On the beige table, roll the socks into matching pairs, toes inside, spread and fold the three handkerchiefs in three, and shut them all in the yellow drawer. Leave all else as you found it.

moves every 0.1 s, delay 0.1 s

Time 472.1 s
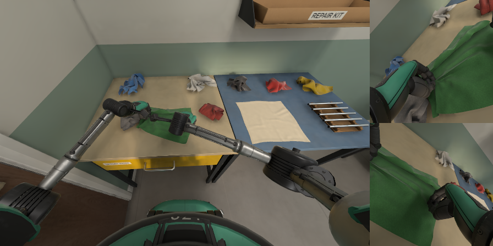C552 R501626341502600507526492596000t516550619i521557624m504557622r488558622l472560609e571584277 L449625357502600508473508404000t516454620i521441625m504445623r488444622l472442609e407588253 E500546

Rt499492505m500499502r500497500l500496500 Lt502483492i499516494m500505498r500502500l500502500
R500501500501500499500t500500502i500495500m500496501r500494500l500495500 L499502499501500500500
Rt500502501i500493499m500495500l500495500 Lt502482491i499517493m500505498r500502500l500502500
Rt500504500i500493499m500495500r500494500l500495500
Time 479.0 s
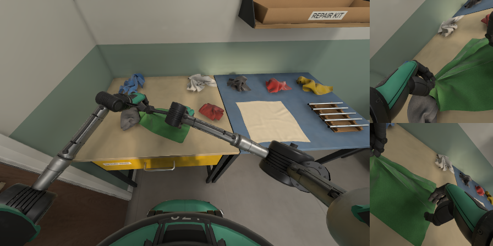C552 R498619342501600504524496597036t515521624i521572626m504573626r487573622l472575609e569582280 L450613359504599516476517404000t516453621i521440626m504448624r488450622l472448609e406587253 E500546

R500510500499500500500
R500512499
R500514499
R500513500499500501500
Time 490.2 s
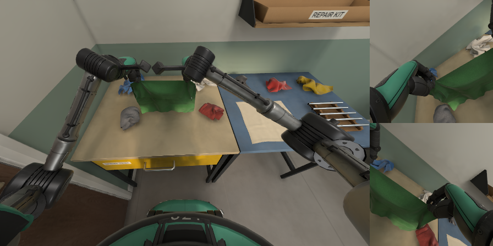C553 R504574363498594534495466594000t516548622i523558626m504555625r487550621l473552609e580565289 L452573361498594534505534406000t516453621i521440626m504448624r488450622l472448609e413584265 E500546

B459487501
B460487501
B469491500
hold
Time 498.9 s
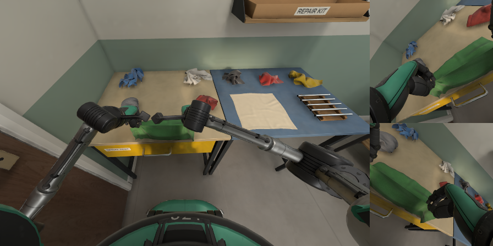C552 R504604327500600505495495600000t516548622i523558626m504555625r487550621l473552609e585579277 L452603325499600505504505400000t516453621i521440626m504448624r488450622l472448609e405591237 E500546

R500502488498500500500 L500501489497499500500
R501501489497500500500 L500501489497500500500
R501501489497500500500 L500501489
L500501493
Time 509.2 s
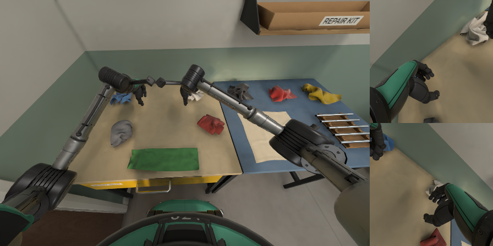C552 R502600364500600509495491600041t514519624i521575625m504575626r487576621l472578609e574570288 L449599363499600509505509400041t515481624i521425625m504425625r487424622l472422609e414586265 E500546

hold
hold
hold
hold
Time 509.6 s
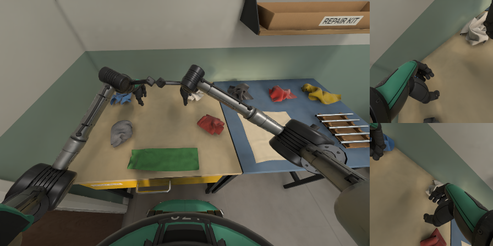C552 R502600364500600509495491600041t514519624i521575625m504575626r487576621l472578609e574570288 L449599363499600509505509400041t515481624i521425625m504425625r487424622l472422609e414586265 E500546

R513498507 L499499493502501500500
R525498516 L498499487503503500500
R532498520 L498499483504504500500
R531498519 L498498483504504500500
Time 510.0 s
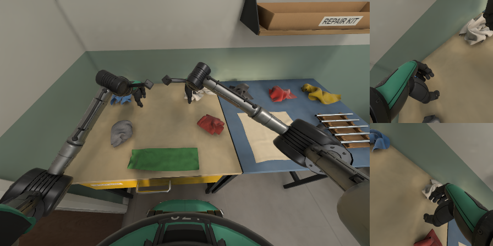C552 R508599368500600509495491600041t514519624i521575625m504575626r487576621l472578609e577569288 L449598360499599511502511401041t515481624i521425625m504425625r487424622l472422609e412586262 E500546

R532498520 L497499483504504499500
R532498520t501499500r500501500 L497499484504504499500
R532498520 L498499484504504499500
R532498520 L497498484504503500500
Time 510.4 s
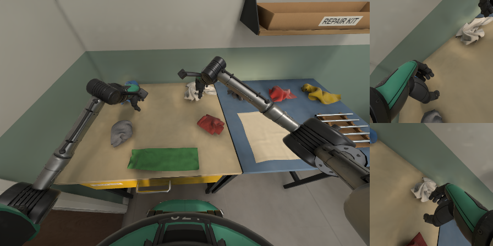C552 R521598376499600508495491600042t515518624i521575625m504575626r487576621l472578609e582568287 L448598353501598518496518402041t515481624i521425625m504425625r487424622l472422609e407588254 E500546

R532497519 L497499483504503500500
R532497519i500501500m500501500l500501500e510491500 L497499483504504500500
R531497520501499500500e509490501 L497499483504504500500
R529498519 L497499485503504500500
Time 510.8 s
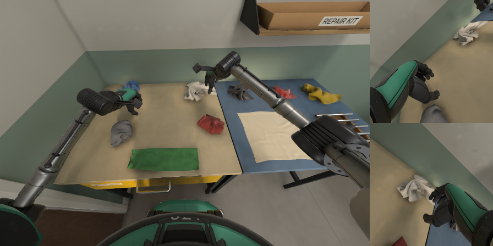C552 R534598384499600508495492600043t515518624i521576625m504576626r487576621l472578609e586565287 L447597347502597523491524403041t515481624i521425625m504425625r487424622l472422609e403588245 E500546

R519499512 L499500490502502499500
hold
L500500499500500500500
R500500499
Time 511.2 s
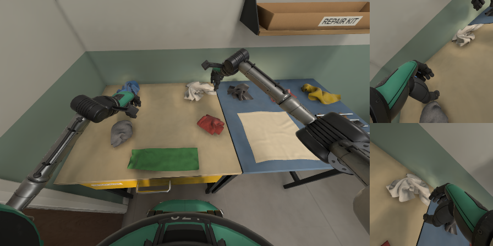C552 R541597388499600509494491599043t515518624i521576625m504576626r487576621l472579609e587563287 L447597344503597526489526404041t515481624i521425625m504425625r487424622l472422609e400587240 E500546

R501500500t500501500m500499500r500499500l500499500 L500498502
R502497507501497500500i500499500 L504490513502502500500
R504493514502493500500t500502500i500497500m500497500r500498500l500497500 L508481525503503499500
R505491518502490500500t500505500i500498500m500499500r500498500l500498500 L510476533504504499500
R505492519502490500500t500502500i500498500m500498500l500497500 L511475534504504499500
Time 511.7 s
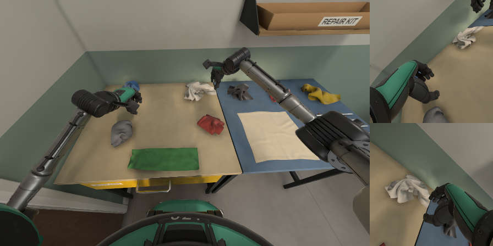C552 R542596391499599510490490599041t515519624i521575625m504575626r487575621l472577609e587562288 L448594349504596528487528405041t515481624i521425625m504425625r487424622l472422609e402587245 E500546

R505491519503490501500t500503500i500498500r500498500 L511476533504504500500
R505492517503491501500t500509498i500494499m500496499 L510477530504504499500
R504494511502494500500t500502500i500499500m500499500 L506484519
R502497504501498500500t500498500 L503493507502501500500
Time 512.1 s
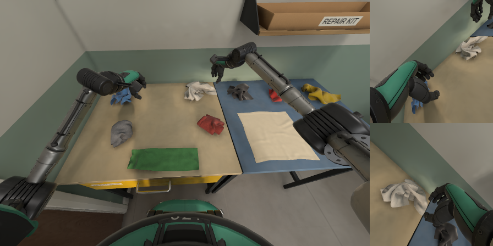C552 R544593398496599513476487596033t515524624i521572625m504572625r487573621l472575609e584558291 L453584362506594532482533407041t515481624i521425625m504425625r487424622l472422609e406584258 E500546

hold
hold
R500501499 L500501499
R500507500e498510500 L500506500e500506500
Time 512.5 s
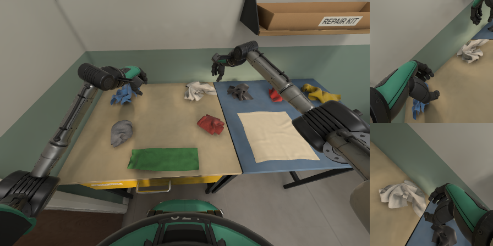C552 R544592399496599514474486596035t515522624i521572625m504572625r487573621l472575609e583558292 L453582364506594534481534408041t515481624i521425625m504425625r487424622l472422609e407584260 E500546

R500516500e496524501 L500515501e500516501
R499525500499500500500e495536502 L500524501499500499500e501525501
R499529501e495540502 L500529501e501529501
R500528501e496539502 L500528500e500529501
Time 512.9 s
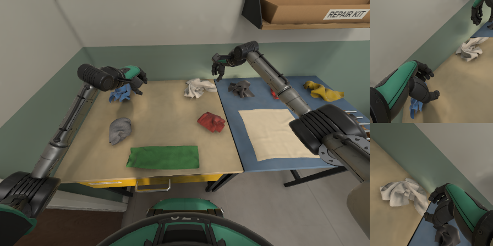C553 R544594398496599513474486596035t515522624i521572625m504572625r487573621l472575609e582561290 L453583363507594533481534408041t515481624i521425625m504425625r487424622l472422609e407585258 E500546

R500524500e498537502 L500524500e500528502
R500520499e499534503 L499520499e499526504
R500518500e499534503 L500518499e499526504
R500514500e499533504 L500515500e499526506
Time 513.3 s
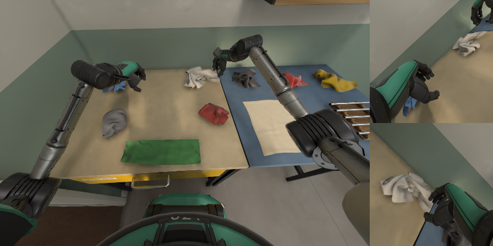C556 R544593393496599513474487596035t515522624i521572625m504572625r487573621l472574609e581565286 L453583358507594533481534408041t515481624i521425625m504425625r487424622l472422609e407585254 E500546

R500505500501500500500e498527504 L500506500501500500500e500520508
R501498500e498514502 L499499500
R500495499 L500496499
hold
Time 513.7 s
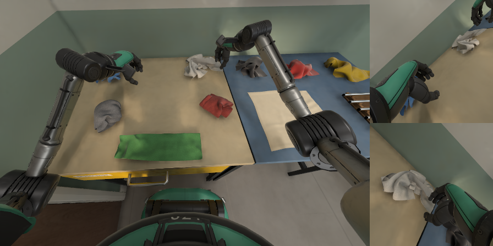C558 R544588389496599513474486596035t515522624i521572625m504572625r487573621l472574609e581567283 L453578353507594534481534408041t515481624i521425625m504425625r487424622l472422609e407584252 E500546

hold
R500504501 L500502500
R501507507498498499500
R502510513496496499500
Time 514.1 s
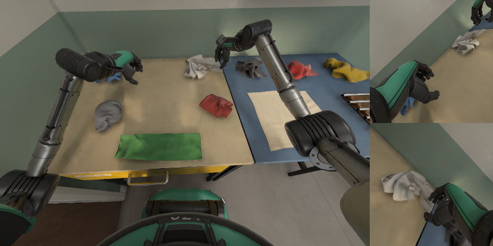C558 R544588389496599514474486596035t515522624i521572625m504572625r487573621l472574609e580567284 L453578354507594534481535408041t515481624i521425625m504425625r487424622l472422609e407584253 E500546

R502511517495495498500
R502512518495495498500
R502512518496495498500
R502511516496496499500
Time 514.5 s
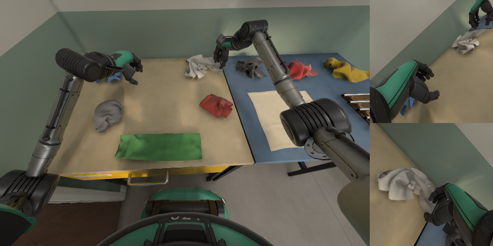C558 R545592395498600507468493594035t515522624i521572625m504572625r487573621l472574609e575561289 L453578354507594534481535408041t515481624i521425625m504425625r487424622l472422609e407584252 E500546

R502507510498497499500
hold
hold
hold
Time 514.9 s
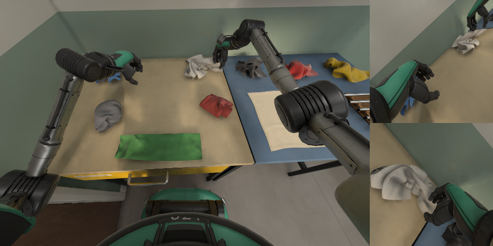C558 R545595399499600503463497593035t515522624i521572625m504572625r487573621l472574609e569554293 L453578354507594534481535408041t515481624i521425625m504425625r487424622l472422609e407584252 E500546

R500505500
R500509501499500500500
R500512501
R500511502499500499500
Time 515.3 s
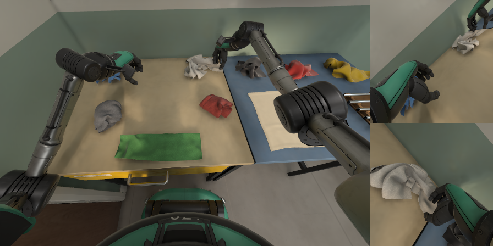C558 R545597399499600502463497593035t515522624i521572625m504572625r487573621l472574609e568554293 L453578354507594534481535408041t515481624i521425625m504425625r487424622l472422609e407584252 E500546

R501512501
R500510502
R500507501
hold
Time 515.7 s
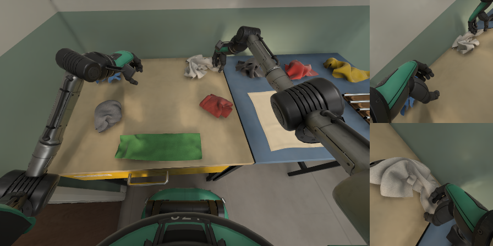C558 R545602400500600501463498593036t515521624i521572625m504572625r487573621l472574609e566553294 L453578354507594534481535408041t515481624i521425625m504425625r487424622l472422609e407584253 E500546

hold
hold
Ri500499500m500499500r500496500l500496500
Rt501507499i500496499m500498499r500494500l500494500
R501504499501500501500t501517497i500492499m500495499
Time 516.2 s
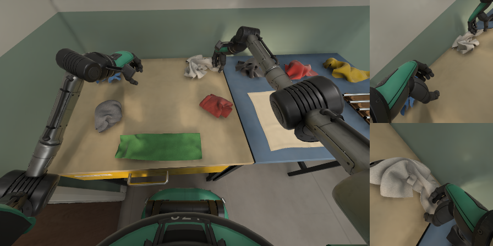C558 R545602400500600501463499593036t515521624i521572625m504572625r487572621l472574609e565552295 L453578354507594534481535408041t515481624i521425625m504425625r487424622l472422609e407584253 E500546

Rt502520495i500491498m500495498r500497500
Rt502524493i500489497m500493498r500498500l500498500
R500503499501500501500t502521492i500488496m500492498r500496500l500496500
R500502498502500501500t501513495i500491498r500496500
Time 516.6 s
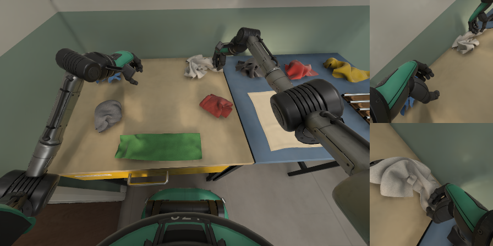C558 R545602400499600502463498593008t517541620i521562623m504566623r487566621l472568609e566553294 L453578354507594534481535408041t515481624i521425625m504425625r487424622l472422609e407584252 E500546

Rt500506498m500495500r500496500l500496500
Rt500501501r500496500l500496500
R501501499501500500500t500500501i499495499m500497500r500496500l500496500
Rt500499502i499496500m500498501r500496500l500496500
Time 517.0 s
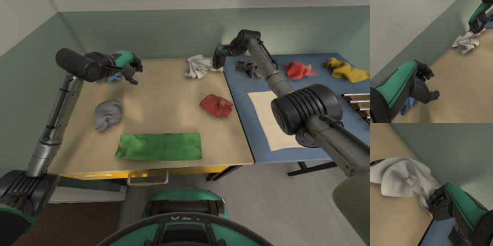C558 R545602400498600504463495593000t516549617i521557623m504559623r487561621l472563609e568556293 L453578354507594534481535408041t515481624i521425625m504425625r487424622l472422609e407584253 E500546

Rt501499502r500496500l500497500
R501502499501501500500t501499502l501497500
Ri500496499m500499500r500497500l501497500
R501502499501500501500
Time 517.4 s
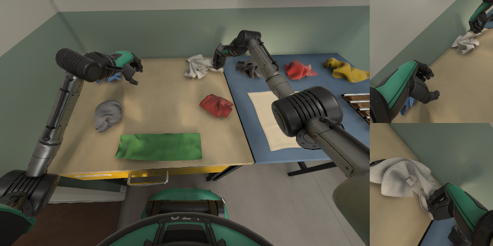C558 R546602400498600506464494593000t516547620i521557624m504557624r487557622l472559609e569557292 L453578354507594534481535408041t515481624i521425625m504425625r487424622l472422609e407584253 E500546

Rt501501500i500495499m500498500r500498500l500498500
Rt501504498i500493498m500497500
R501502499501500500500t501508497i500491497m500497499r500499500l500499500
Rt502512495i499489496m501496499r500499500l500499500
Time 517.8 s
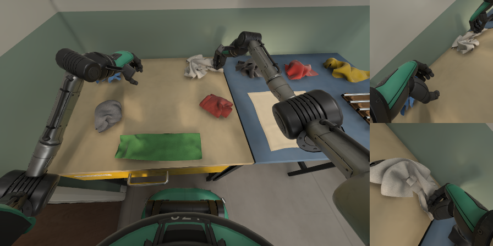C558 R546602400497600507464492593000t516547620i521556624m504555624r487554622l473556609e570558291 L453578354507594534481535408041t515481624i521425625m504425625r487424622l472422609e407584253 E500546

Rt502514493i499488495m501495498r500499500l500499500
R500502499500500500500t502515493i499486495m501494498r500498500l500498500
R500502499501500500500t503515492
Rt503515492i498486494m500493497
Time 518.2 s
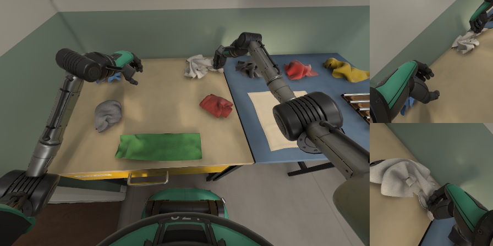C558 R546602400496600509464491593000t515549619i521556624m505555624r487553622l473555609e570559291 L453578354507594534481535408041t515481624i521425625m504425625r487424622l472422609e407584253 E500546

Rt503516492i498485494m500492497r500498500l500499500
Rl500499500
Rl500499500
Rm500494497r500499500l500498500
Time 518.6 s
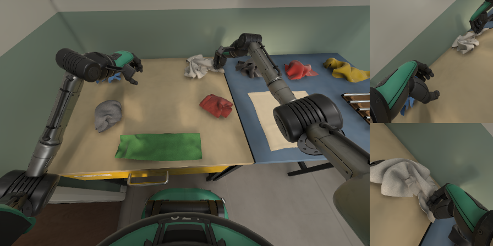C558 R546602400496599510464489593000t515551619i522554625m504553624r487550622l473553609e571560290 L453578354507594534481535408041t515481624i521425625m504425625r487424622l472422609e407584253 E500546

Rt500492505i499497501m500497501r500496500l500496500
hold
Rt501495504i499495500m500496501
Rt501499502i500492498m500495500
Rt501501501
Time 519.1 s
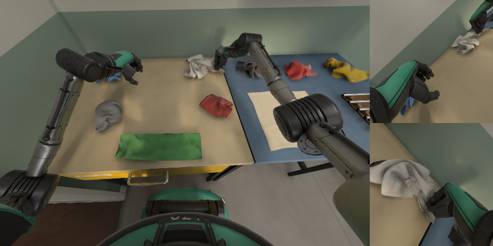C558 R546602400496599510464489593000t514545623i521554627m504551626r487547622l472549609e571560291 L453578354507594534481535408041t515481624i521425625m504425625r487424622l472422609e407584253 E500546

R501505499t501502500i500494498m500498499
R501501498t502511495i498489496m501495497
R500495496500500501500t503522489i497483493m501492496
R499488496502500501500t504529484i497479490m501490494
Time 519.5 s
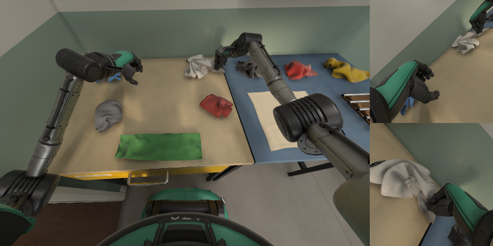C558 R546601399496599510464489593000t514546624i522552626m504549626r487547622l472549609e571560290 L453578354507594534481535408041t515481624i521425625m504425625r487424622l472422609e407584253 E500546

R498482496503500501500i496480491
R498481495503500501500t505526486i495483492m501491495
R497481495503500501500
R498483496502500501500t506525487i497483492
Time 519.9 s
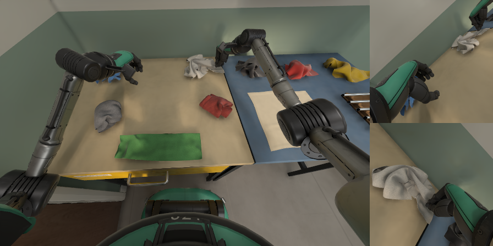C558 R545596398495599513464486592000t513549622i522549625m502548625r487547622l472549609e574563288 L453578354507594534481535408041t515481624i521425625m504425625r487424622l472422609e407584253 E500546

R499483496502500502500t502494502i498502500m502502500r500504500l500504500
R498482496503500502500
R498482495503500501500
R498486497t504512495i499489496m501495497
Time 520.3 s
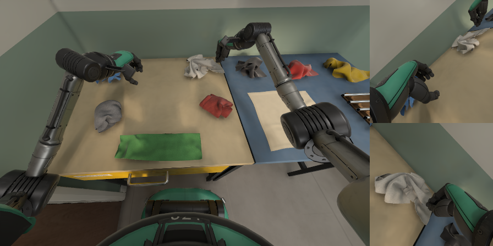C558 R544589396493598517465482592000t513548623i521552626m503550626r487549621l473552609e577564287 L453578354507594534481535408041t515481624i521425625m504425625r487424622l472422609e407584252 E500546

R500493498t503511495i499490496m500496497
Rt502502499i500495499m500498499
R500500500t501496501i500499500m500500499
Rm500500501
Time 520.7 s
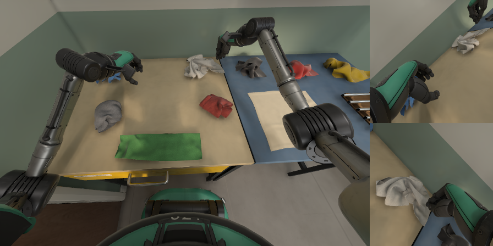C558 R544585396493598519465480591000t513549622i522551626m503551625r487550622l472553609e578564286 L453578354507594534481535408041t515481624i521425625m504425625r487424622l472422609e407584252 E500546

Rt501496500
Ri500499500
Rt500497500m500501500
Rt500498500m500501500
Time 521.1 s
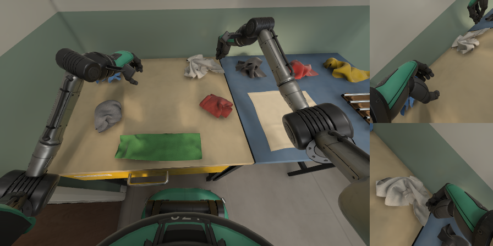C558 R544585396493598518465480591000t513546622i522551626m503550626r487550622l472553609e578564287 L453578354507594534481535408041t515481624i521425625m504425625r487424622l472422609e407584252 E500546

Rt500499500
R500500499t500498500i501501500r500501500
R501500498499501500500t500494501i501506501m499504500r500503500l500503500
R502501497498502500500t500490501i501507501m499507501r500506500l500505500
R501502497498502499500t500486502i502512503m499509501r500508500l500506500
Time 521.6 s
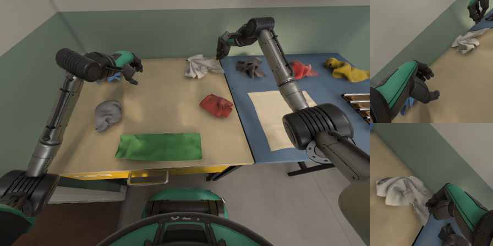C558 R544585395493598518465481592000t512543622i523550626m503553626r487552622l472555609e578564286 L453578354507594534481535408041t515481624i521425625m504425625r487424622l472422609e407584252 E500546

R501503497498503499500t501492501i501508500m500506500r500505500l500505500
R501503497498503499500t501492501i500510500m501507500r500507500l500507500
R501504497497502500500t501497500m501503499r500504500l500505500
R501505497497502499500t501495501i499508500m501506500r500507500l500507500
